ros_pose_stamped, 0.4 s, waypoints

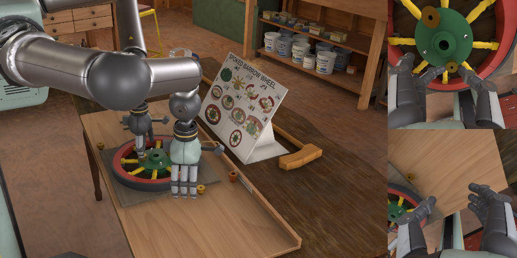R 407 -363 928, 0 0 -100, -49 -87 0, 64, tips 0 -42 145, 23 40 146, 0 40 146, -23 40 147. L 377 -46 851, 0 0 -100, -42 -91 0, 23, tips 0 20 145, 23 -79 145, 0 -21 146, -23 -78 145. Base. Camera 84 -1168 1587, 34 80 -49, 92 -40 0
right_pose: {position: {x: 0.4070, y: -0.3635, z: 0.9277}, orientation: {x: -0.967, y: 0.253, z: -0.002, w: 0.001}}
right_gripper: {position: 0.0642}
right_thumb: {thumb_x: 0.0000, thumb_y: -0.0422, thumb_z: 0.1448}
right_index: {index_x: 0.0230, index_y: 0.0395, index_z: 0.1464}
right_middle: {middle_x: 0.0000, middle_y: 0.0397, middle_z: 0.1462}
right_ring: {ring_x: -0.0230, ring_y: 0.0399, ring_z: 0.1470}
left_pose: {position: {x: 0.3767, y: -0.0464, z: 0.8508}, orientation: {x: -0.977, y: 0.213, z: 0.001, w: 0.002}}
left_gripper: {position: 0.0233}
left_thumb: {thumb_x: 0.0000, thumb_y: 0.0203, thumb_z: 0.1446}
left_index: {index_x: 0.0230, index_y: -0.0789, index_z: 0.1450}
left_middle: {middle_x: 0.0000, middle_y: -0.0206, middle_z: 0.1462}
left_ring: {ring_x: -0.0230, ring_y: -0.0775, ring_z: 0.1450}
base: {forward: 0.0000, left: 0.0000, turn_left: 0.000}

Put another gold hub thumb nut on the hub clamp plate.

right_pose: {position: {x: 0.4073, y: -0.3636, z: 0.9273}, orientation: {x: -0.967, y: 0.253, z: -0.001, w: 0.001}}
right_gripper: {position: 0.0641}
right_thumb: {thumb_x: 0.0000, thumb_y: -0.0428, thumb_z: 0.1447}
right_index: {index_x: 0.0230, index_y: 0.0392, index_z: 0.1464}
right_middle: {middle_x: 0.0000, middle_y: 0.0393, middle_z: 0.1461}
right_ring: {ring_x: -0.0230, ring_y: 0.0398, ring_z: 0.1471}
left_pose: {position: {x: 0.3724, y: -0.0386, z: 0.8730}, orientation: {x: -0.986, y: 0.167, z: -0.001, w: 0.008}}
left_gripper: {position: 0.0366}
left_thumb: {thumb_x: 0.0000, thumb_y: 0.0273, thumb_z: 0.1446}
left_index: {index_x: 0.0230, index_y: -0.0978, index_z: 0.1334}
left_middle: {middle_x: 0.0000, middle_y: -0.0267, middle_z: 0.1462}
left_ring: {ring_x: -0.0230, ring_y: -0.0950, ring_z: 0.1356}
base: {forward: 0.0001, left: 0.0001, turn_left: 0.000}
